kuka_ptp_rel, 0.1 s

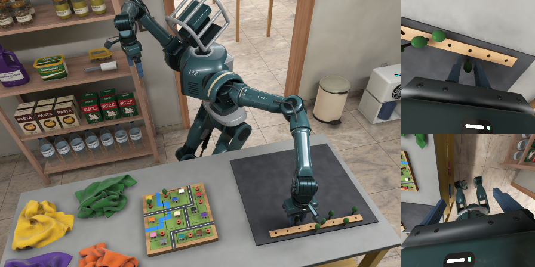R joints 148 17 -106 86 -36 98 -115, 350 -42 405, 0 0 -100, 0 -100 0, 110. L joints 63 115 -94 66 -67 70 17, 102 757 44, 0 0 -100, 94 -33 0, 30. Torso joints 364. Base. Camera 654 1128 1090, -33 -65 -69, -86 51 -8

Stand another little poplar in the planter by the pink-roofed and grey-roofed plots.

L: GRIP(0.0)
